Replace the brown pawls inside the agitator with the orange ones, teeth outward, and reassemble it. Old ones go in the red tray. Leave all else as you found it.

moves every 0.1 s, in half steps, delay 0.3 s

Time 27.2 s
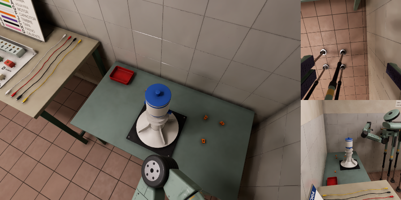C562 R550677196500600500585500447120e501647265

hold
R500494500
R500480500e500482500
R500466500e500466500
R500462500e500460500
R500470500e500466500
R500484500e500480500
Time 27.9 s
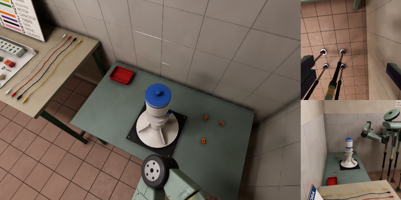C562 R550674196500600500585500447120e501645265

hold
hold
hold
hold
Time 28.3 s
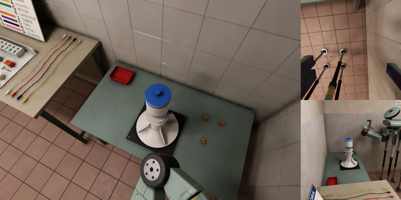C562 R550669196500600500585500447120e501638265

R513488525e477478501
R527474554e463472503
R540462579e472486505
R550458594e468476500
R555454605e475470495
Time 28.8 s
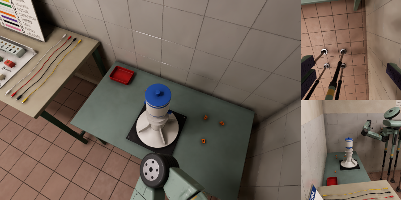C562 R551668198500600500585500447120e499637265

R552452605
R555450608
R555454605
R554454604e518474480
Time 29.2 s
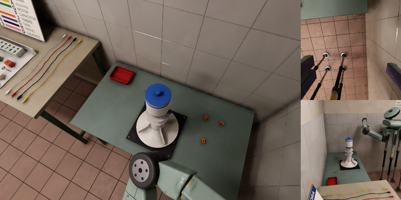C562 R561659217499600499585500447120e493632265

R553454602e519458470
R553454602e526452460
R549458593e534456455
R539468571e533466460
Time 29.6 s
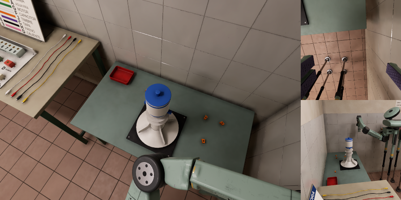C562 R573648241499600499585500447120e496629263

R526478545e526476470
R513488523e511488485
Re501494494
hold
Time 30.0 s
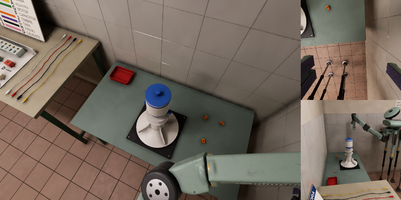C562 R583639260499600499585500447120e503620254

hold
hold
B504503503
B510508508
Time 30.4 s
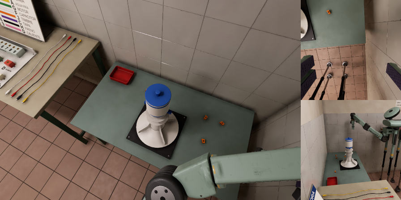C562 R584638263500600500585500447120e505618252

B517515514
B524521519
B531526524
B536530528
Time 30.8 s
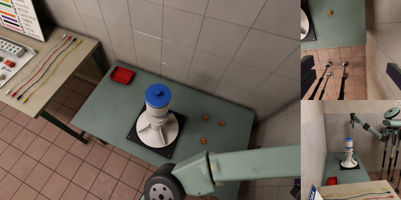C562 R583638266500600500586500448120e503618255

B540535532
B544538535
B547541538
B549543540
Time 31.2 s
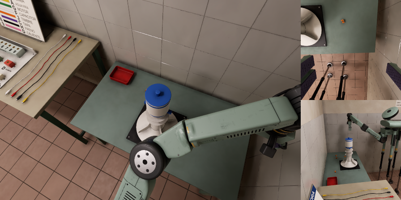C562 R571638293500600500589500454120e492618275

B549543539
B549543540
B547542539
B547541538
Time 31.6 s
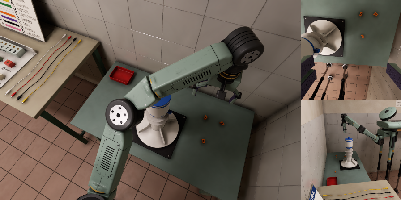C562 R548638334500600500594500465120e472618307

B544538535
B540535532
B534530528
B528524523
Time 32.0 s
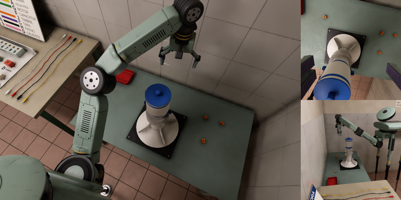C562 R519638372500600500597500476120e446618337

B523519518
B517514513
B509508507
hold
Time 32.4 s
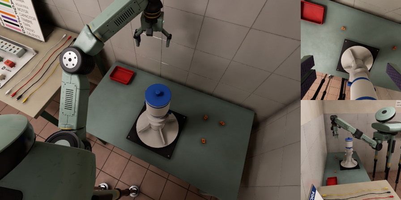C562 R494638399500600500599500485120e425618358

hold
hold
hold
hold
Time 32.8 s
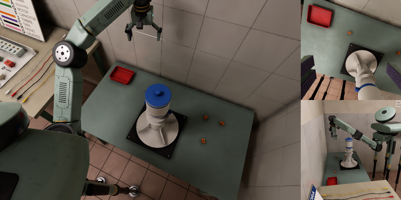C562 R486638407500600500599500487120e419618364

hold
R507502471
R515502437
R522502408
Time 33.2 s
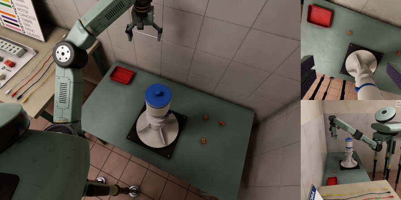C562 R487638406500600500599500487120e419618363

R529502386
R530504378e489496498
R530504378e501502502
R530504378e512500499
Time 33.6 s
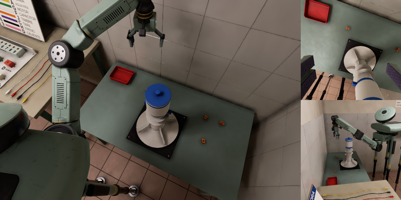C562 R490639394500600500599500487120e415617363

R530504378e521500498
R529504383e529500497
R527504394e534500496
R521502418e529500497
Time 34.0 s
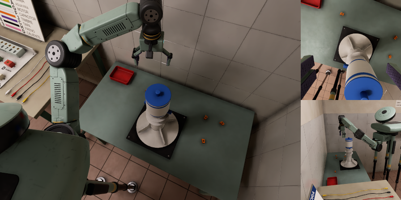C562 R496639368500600501599500487120e414616362

R515502444e523502499
R506502474
R502500492
hold
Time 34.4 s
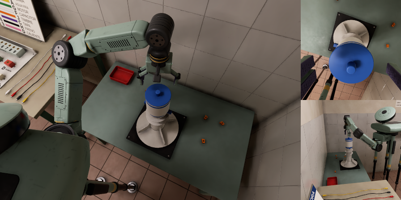C562 R502640345500600501599500487120e421615361

hold
R495522496e500524517
R489546495e498546533
R491564497e493548532
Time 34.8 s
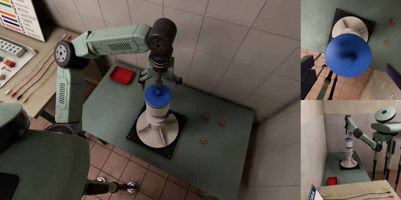C562 R502640342500600500599500487120e422615361

R495572496
R498572497
R500568500
R501556502499500498500
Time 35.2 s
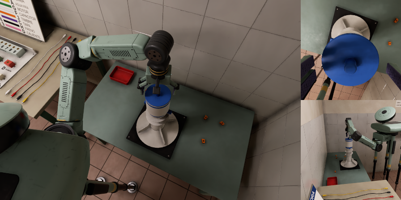C562 R501651341500600500599500487120e421622366

R500540500
R499520498
hold
hold
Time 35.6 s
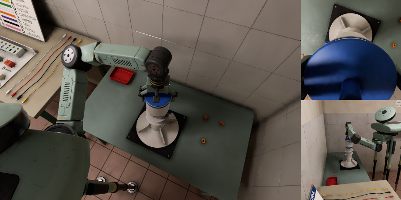C562 R501665341500600500599500487120e420629370

R501498502500500500480
hold
R500500500
hold
hold
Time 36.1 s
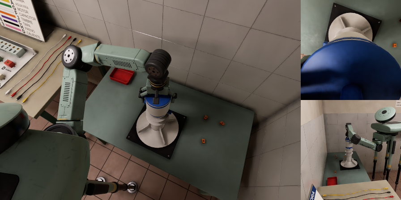C562 R501666340500600500599499487120e419630370

hold
hold
hold
hold
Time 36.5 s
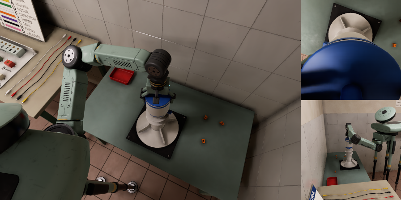C562 R501666340500600500599500487109e419630370

hold
R500482500
R500462500
R499448498
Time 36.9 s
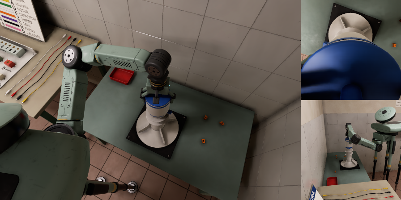C562 R501666340500600500599500487109e419630370

R500444500
R500454500
R500470500
R500484500
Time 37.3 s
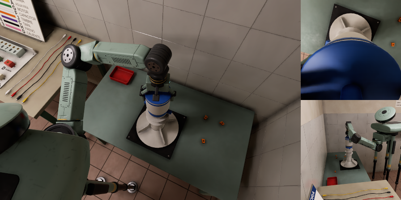C562 R501660340500600500599499487109e420628369

hold
hold
hold
R498480511
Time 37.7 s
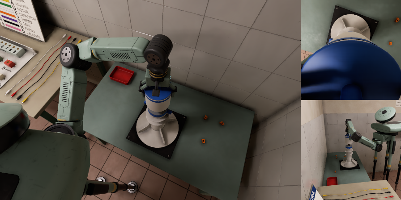C562 R501652340500600500599500487109e421624367

R494462526
R487462552
R479474575
R473494581
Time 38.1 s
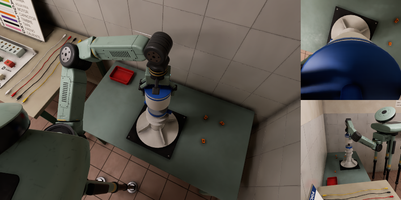C562 R501650342501600500599499487109e421624367

R466512574
R449536564
R431556555e421534515
R422570541e399520501
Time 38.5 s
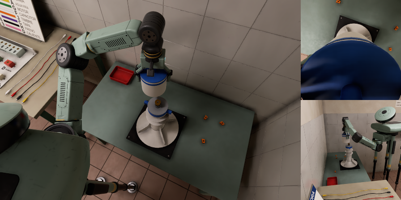C562 R496646357501600499599499487109e416625368

R418578529e396528496
R416582519e401534493
R414586515e397526481
R413586511e401532476
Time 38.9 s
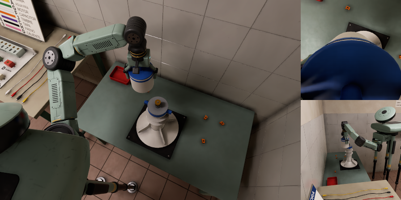C562 R480659368501600500599499487109e399631370

R415586507e407542474
R417586506e408526461
R417586506e413526455
R416586504
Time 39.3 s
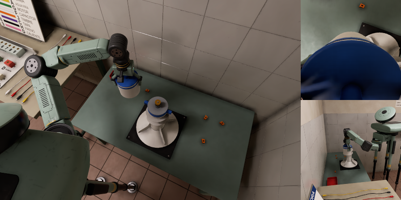C562 R462678371501600500599499487109e377639367

R417586503
R417590503
R422588503
R425592503
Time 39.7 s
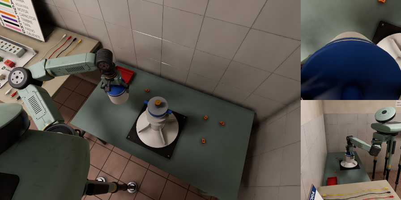C562 R443698372501600500599499487109e357648358

R427594504501500502500
R435598504
R445600501
R464592500
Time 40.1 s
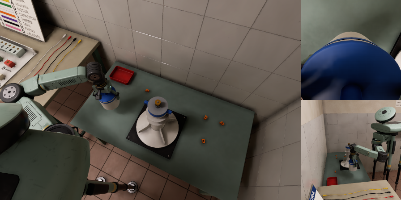C562 R426719373501600499599499487109e342661346

R481578501
R493552500
R498532501
R500512500
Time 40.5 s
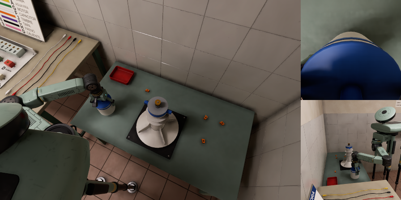C562 R416740373501600500599499487109e334672336

hold
hold
hold
R500502500500500500511
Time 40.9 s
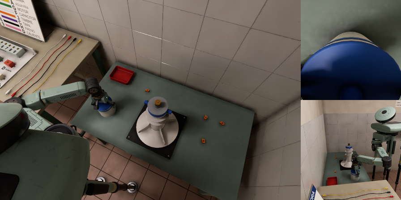C562 R415746374500600500599500487109e334676335

hold
hold
hold
hold
hold
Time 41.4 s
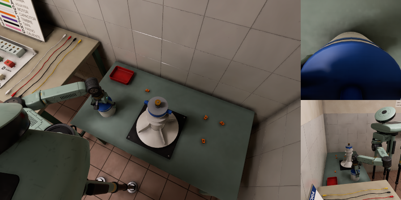C562 R415747373500600500599500487117e334676335

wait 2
R500470500
R501440502
R500422500
R502410499
R506400498500508500500e506454505
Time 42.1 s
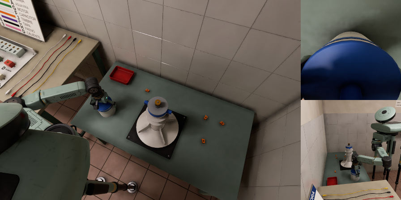C562 R415744374500600500599500487120e334675335

R515392494498516501460e509454513
R533396487498528501460
R551396479500540500460
R567404474500546500460
